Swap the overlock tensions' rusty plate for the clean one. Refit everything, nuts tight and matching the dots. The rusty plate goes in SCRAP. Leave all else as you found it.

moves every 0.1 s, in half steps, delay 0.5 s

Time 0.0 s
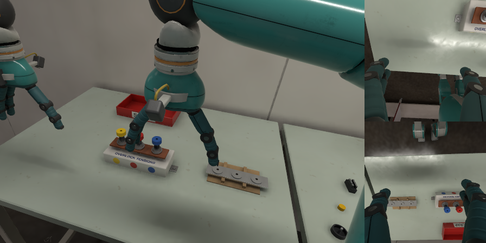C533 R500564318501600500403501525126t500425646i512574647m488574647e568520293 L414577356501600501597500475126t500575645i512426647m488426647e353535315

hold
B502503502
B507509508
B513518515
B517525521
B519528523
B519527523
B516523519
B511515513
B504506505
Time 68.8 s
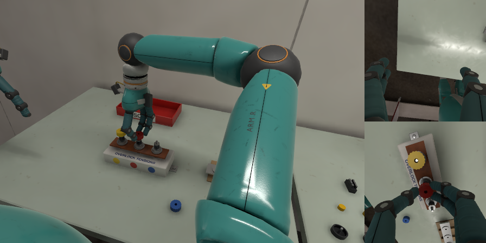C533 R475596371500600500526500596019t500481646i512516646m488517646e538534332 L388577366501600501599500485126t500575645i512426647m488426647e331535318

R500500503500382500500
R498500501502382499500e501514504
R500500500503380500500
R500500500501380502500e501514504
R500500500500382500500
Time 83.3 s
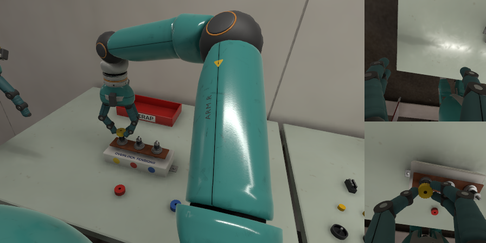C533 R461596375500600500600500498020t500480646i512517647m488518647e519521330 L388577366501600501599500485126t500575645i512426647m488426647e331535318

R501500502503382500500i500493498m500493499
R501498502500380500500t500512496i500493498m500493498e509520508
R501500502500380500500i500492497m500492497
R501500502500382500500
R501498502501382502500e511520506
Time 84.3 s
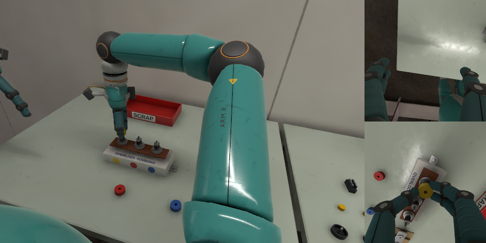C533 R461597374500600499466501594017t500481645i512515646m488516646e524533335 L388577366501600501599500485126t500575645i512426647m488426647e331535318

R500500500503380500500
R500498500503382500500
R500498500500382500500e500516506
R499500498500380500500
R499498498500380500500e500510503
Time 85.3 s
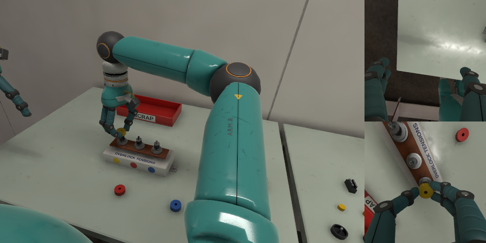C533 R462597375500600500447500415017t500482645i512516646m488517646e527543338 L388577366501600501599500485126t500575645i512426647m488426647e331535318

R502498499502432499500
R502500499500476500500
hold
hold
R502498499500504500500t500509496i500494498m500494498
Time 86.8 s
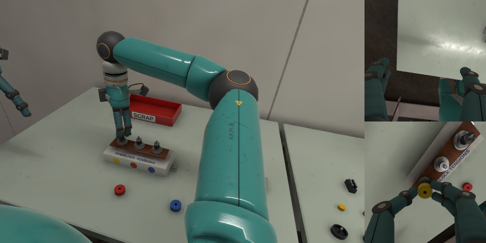C533 R462597375500600500524500403024t500477646i512518646m488519646e527546339 L388577366501600501599500485126t500575645i512426647m488426647e331535318

R500500500497618500500e495484497
R500498500500618500500m500501500
R500500500500618500500i500501500e498480494
R500502500498618501500
R500498500500620500500
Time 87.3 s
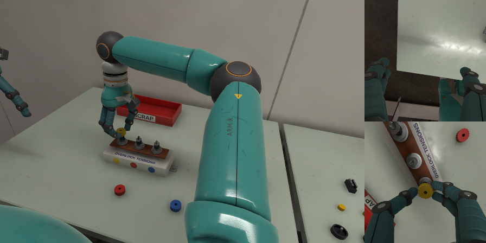C533 R462597374500600500431500428025t500478645i512520646m488520646e527542338 L388577366501600501599500485126t500575645i512426647m488426647e331535318

R500500500499620498500e495482494
R500500500498618501500
R500500500498618501500e495476491
R500500500499620498500
R498498501499618498500
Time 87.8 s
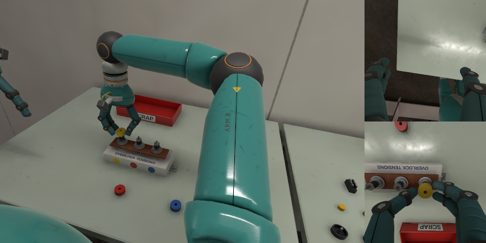C533 R462596375500600500409500542026t500478645i512521646m488521646e526537337 L388577366501600501599500485126t500575645i512426647m488426647e331535318

R500500500500618500500e494476490
R500500500500618500500
R500500500500620500500
R500500500500620500500t500499500e489474488
R500500500498618501500
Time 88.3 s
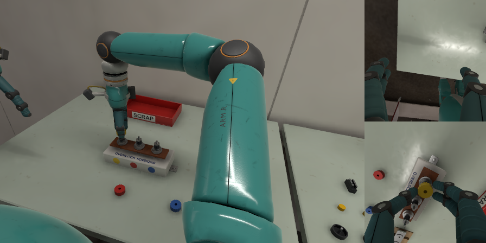C533 R462596375500600500498500600026t500478645i512522646m488521646e524532335 L388577366501600501599500485126t500575645i512426647m488426647e331535318

R500498500498618501500
R500500500500610500500e484476488
R500500500500570500500t500501500
hold
R500500500500504500500
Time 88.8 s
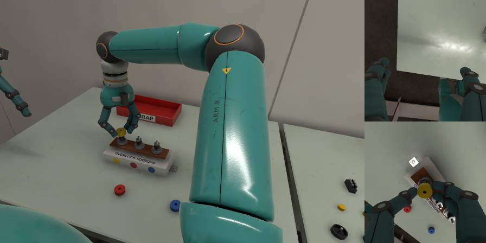C533 R462596375500600500589500546027t500477645i512522646m488521646e521525332 L388577366501600501599500485126t500575645i512426647m488426647e331535318

hold
hold
R500500500500498500500t500504500i500496500m500497500
R500500500500494500500t500505500m500496500
R500500500500480500500t500505500i500496500
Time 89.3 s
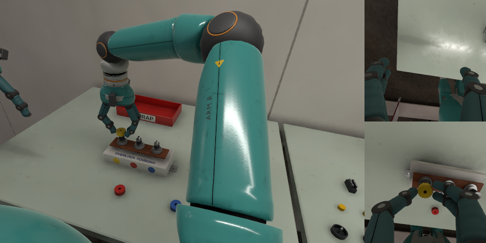C533 R462596374500600500600500494027t500478645i512522646m488521646e519522330 L388577366501600501599500485126t500575645i512426647m488426647e331535318

R501500502500462500500t500501499i500499500m500499500
R503500500500430500500t500505498i500498499m500498499e509514508
R503500500500400500500t500510496i500494498m500494498
R502500499502384499500t500514495i500492497m500492497e512522511
R502500499502382499500
R503500500500380500500t500514495i500493498m500492498e511522509
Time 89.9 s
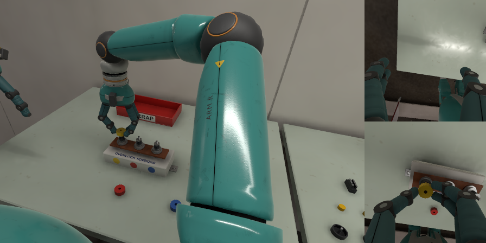C533 R461596374500600500600500501021t500480646i512518646m488518646e520522330 L388577366501600501599500485126t500575645i512426647m488426647e331535318

R501500502500380500500t500513495
R501500502501382502500
R501500502501382502500e509520508
R501500502502382499500
R501500502502380499500e504518507
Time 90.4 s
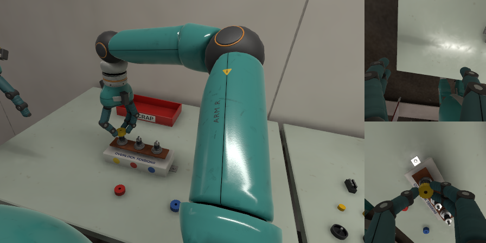C533 R461596374500600500552500585018t500481645i512516646m488517646e523529333 L388577366501600501599500485126t500575645i512426647m488426647e331535318

R501500502500380500500
R501500502501382502500e505516506
R500500503501382502500
R498500501500380500500
R498500501500380500500e498518507
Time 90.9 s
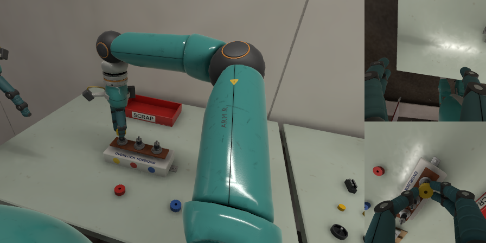C533 R461596374500600500456500590018t500482645i512516646m488517646e525534335 L388577366501600501599500485126t500575645i512426647m488426647e331535318

R498500501501380502500
R499500498503380500500e500514506
R499500498502382499500
R499500498500382500500t500510496i500494498m500492497e498512504
R499500498500380500500t500511496i500493498m500491497
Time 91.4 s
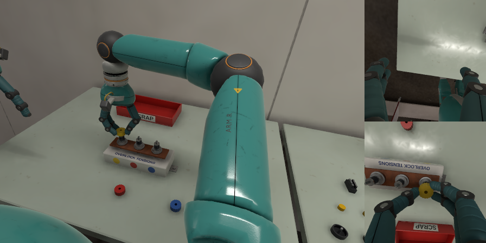C533 R462596375500600500400500499018t500482645i512516646m488518646e526539337 L388577366501600501599500485126t500575645i512426647m488426647e331535318

R499500498501380502500t500512496
R499500498501382502500e498510504
R500500497502382499500
R500500497502388499500
R502500499500430500500
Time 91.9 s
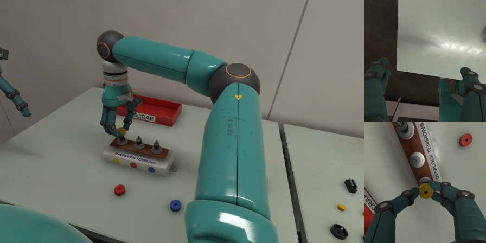C533 R462596375500600500467500406018t500482645i512516646m488518646e527544339 L388577366501600501599500485126t500575645i512426647m488426647e331535318

R502500499500476500500
hold
R502500499500500500500
Rt500510497i500495498m500494498
R502500499500502500500t500503499i500498499m500498499
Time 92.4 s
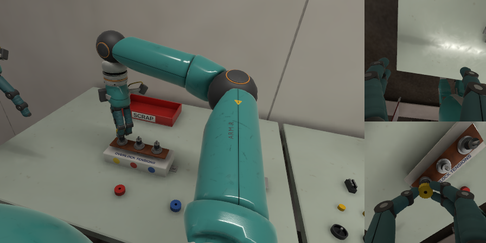C533 R461596375500600500566500425018t500481646i512515646m488517646e526548340 L388577366501600501599500485126t500575645i512426647m488426647e331535318

R502500499500506500500t500499500i500501500m500501500
R502500499500520500500t500498500i500502500m500502500e499490498
R502500499500538500500t500497500i500503500m500503500
R500500500499570498500
R500500500499602498500i500502500
R500500500500616500500e502486496
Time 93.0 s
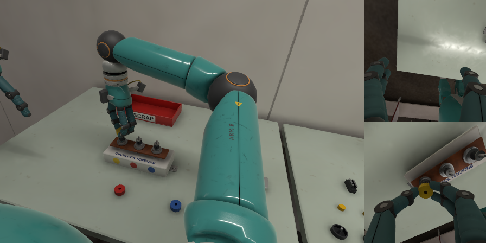C533 R461596375500600500569500427019t500480646i512516646m488518646e527548340 L388577366501600501599500485126t500575645i512426647m488426647e331535318

R500500500500618500500
R500500500498618501500i500502500e499482496
R498500501498618501500
R500498500499618498500i500502501
R500500500499620498500e496482495
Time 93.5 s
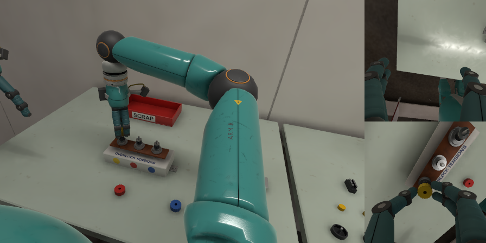C533 R462596375500600500513500401026t500477646i512519646m488520646e527545339 L388577366501600501599499485126t500575645i512426647m488426647e331535318

R500500500500620500500
R500500500498620501500m500501500e498480494
R500502500498618501500
R500498500500618500500
R500500500499618498500e496480493
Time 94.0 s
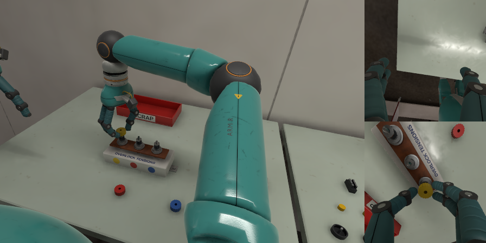C533 R462596375500600500417500445027t500477646i512521646m488521646e526541338 L388577366501600501599500485126t500575645i512426647m488426647e331535318

R500500500497618500500
R500500500498620501500
R500500500500620500500e495478491
R500498500500618500500
R499498498500618500500e491474489
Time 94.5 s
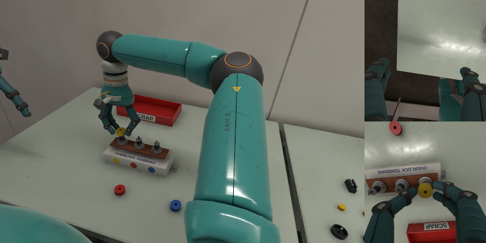C533 R462596375500600500409500541027t500477646i512521647m488521646e526537337 L388577366501600501599500485126t500575645i512426647m488426647e331535318

R500500500497620500500
R500500500497620500500e489478491
R500500500500618500500
R500500500500618500500e487472488
R500500500500618500500
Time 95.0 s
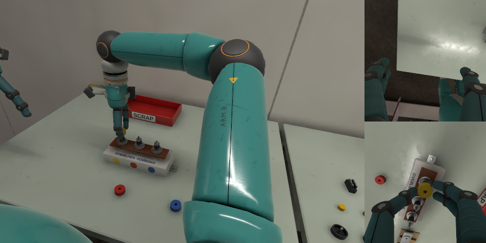C533 R462596375500600500498500600027t500477646i512521647m488522646e524532335 L388577366501600501599500485126t500575645i512426647m488426647e331535318

R500500500500610500500
R500500500500570500500
hold
hold
hold
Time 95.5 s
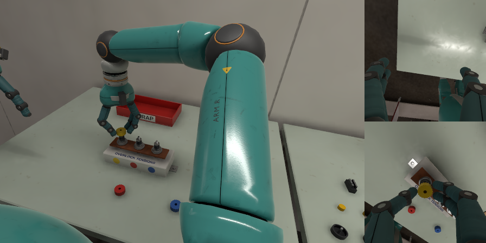C533 R462596374500600500589500545027t500477646i512521647m488522646e521525332 L388577366501600501599500485126t500575645i512426647m488426647e331535318

Rt500506500i500495500m500496501
R500500500500494500500
R500500500500482500500i500495500m500495500
R500502500500464500500t500503498i500499499m500499499e503506503
R503502500500430500500t500507497i500497498m500496498
R503500500500398500500t500511495i500494497m500494497e511518509
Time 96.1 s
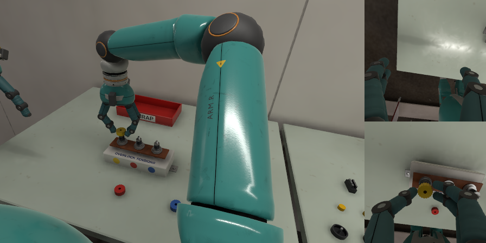C533 R462596375500600500600500494027t500477646i512521647m488521646e520522330 L388577366501600501599500485126t500575645i512426647m488426647e331535318

R503500500500384500500t500512495i500493497m500492497
R502500499502382499500t500513495i500493498
R503498500502380499500e511522509
R501498502500380500500
R501498502500382500500e509522508
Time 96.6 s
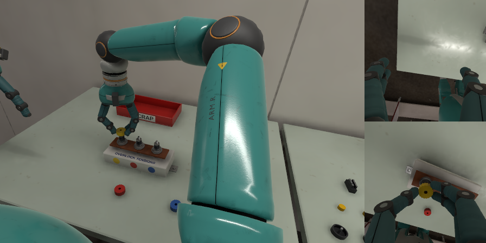C533 R461596375500600500594500535020t500480646i512517646m488518646e521525332 L388577366501600501599500485126t500575645i512426647m488426647e331535318

R501498502501382502500
R501500502503380500500e508518506
R501498502503380500500
R501498502500380500500e504520507
R501498502500382500500
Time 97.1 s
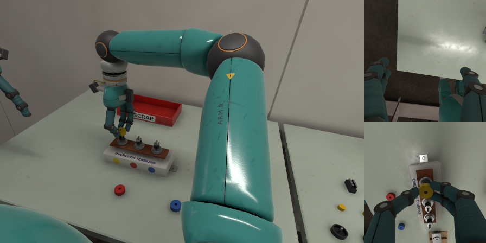C533 R461596374500600499510501599018t500481645i512516646m488518646e524532335 L388577366501600501599500485126t500575645i512426647m488426647e331535318

R500500503501382502500e502516506
R498498501501380502500
R498498501503380500500
R498500501502382499500e501516504
R497500500500382500500
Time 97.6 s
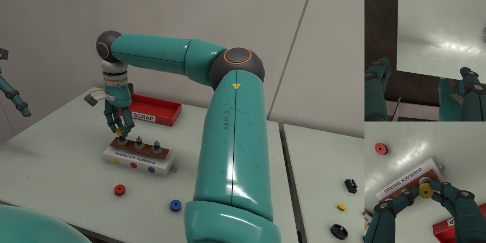C533 R462596374500600500415500552018t500482645i512516646m488518646e526537337 L388577366501600501599500485126t500575645i512426647m488426647e331535318

R499498498500380500500e500510503
R499498498501380502500
R499498498501380502500
R499498498500380500500e500512503
R499500498502380499500
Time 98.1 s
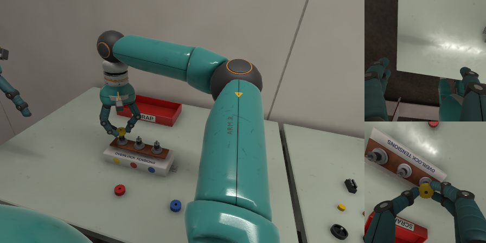C533 R462596375500600500416500446018t500482645i512516646m488518646e526542338 L388577366501600501599500485126t500575645i512426647m488426647e331535318

R500500497503382500500e500508503
R500498497501390502500
R500498497500430500500
hold
hold
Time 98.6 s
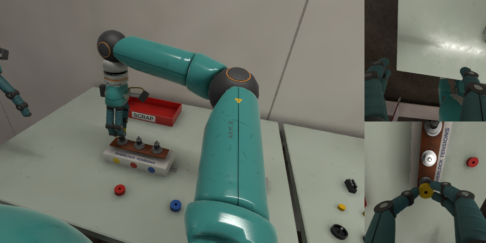C533 R462596375500600500501500400018t500482645i512516646m488518646e526545339 L388577366501600501599500485126t500575645i512426647m488426647e331535318

hold
R500500500500500500500
hold
hold
hold
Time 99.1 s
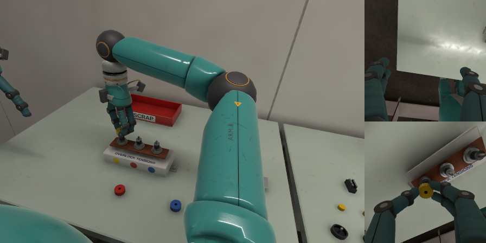C533 R461596375500600500569500428018t500482645i512516646m488518646e526548340 L388577366501600501599500485126t500575645i512426647m488426647e331535318

R502498499500502500500t500507498i500496499m500495499
R503498497500506500500t500501500i500499500m500499500
R503500497500518500500t500499500i500501500m500501500
R502500499500536500500t500498500i500503500m500503500
R502500499500572500500t500499499
R500500500497602500500m500501500e502488496
R500500500497616500500
R500500500500618500500
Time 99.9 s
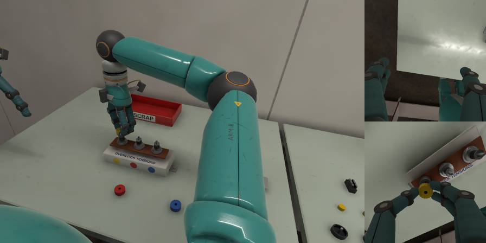C533 R461596375500600500567500425020t500480646i512516646m488518646e526547340 L388577366501600501599500485126t500575645i512426647m488426647e331535318

R500500500500618500500e499482496
R500500500499620498500
R500500500499620498500
R499500498498618501500e499484496
R500500500498618501500i500501500
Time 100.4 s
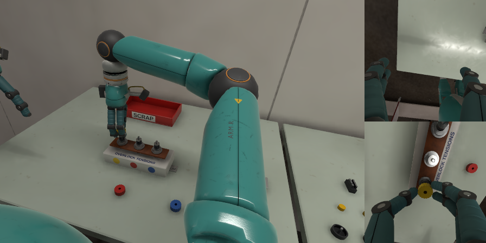C533 R462596375500600500491500400024t500478645i512519646m488520646e527545339 L388577366501600501599500485126t500575645i512426647m488426647e331535318

R500500500500618500500i500502500
R500500500500618500500e496482495
R500498500500618500500t500500501m500501500
R500498500497620500500t500499500e496480493
R500502500497620500500t500499500
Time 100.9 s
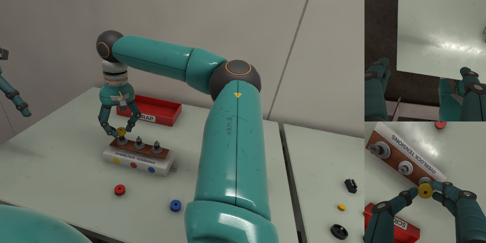C533 R462596375500600500403500476024t500478645i512519646m488520646e526541338 L388577366501600501599500485126t500575645i512426647m488426647e331535318

R500500500500620500500
R500500500500618500500e495476491
R500500500500618500500
R498500501500620500500
R500500500498618501500i500501500e493480492
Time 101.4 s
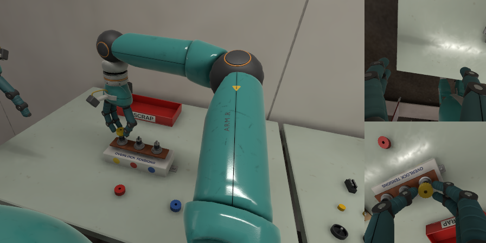C533 R462596375500600500436500577026t500478645i512521646m488521646e525536336 L388577366501600501599500485126t500575645i512426647m488426647e331535318

R500498500498618501500
R500498500499618498500e489474488
R500500500499620498500
R500500500500618500500e487474488
R500502500500610500500
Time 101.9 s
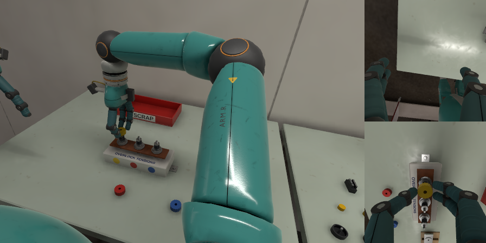C533 R462596375500600500541500591027t500477645i512521646m488521646e524530334 L388577366501600501599500485126t500575645i512426647m488426647e331535318

R500500500500570500500
hold
R500500500500504500500
hold
hold
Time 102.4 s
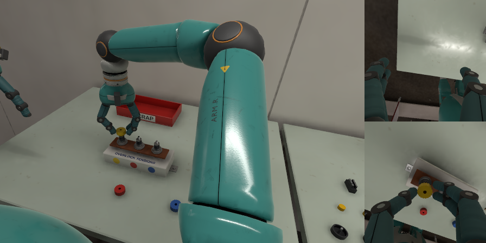C533 R462596375500600500600500505027t500477645i512522646m488521646e521524331 L388577366501600501599500485126t500575645i512426647m488426647e331535318

R500500500500498500500t500503500i500497500m500496500
R500500500500494500500t500504500i500496500
R500500500500480500500m500496500
R500500500500464500500t500499500i500496500m500497500
R500500500500430500500t500503499i500499500m500498499e508512506
R503500500500398500500t500508497i500496498m500495498
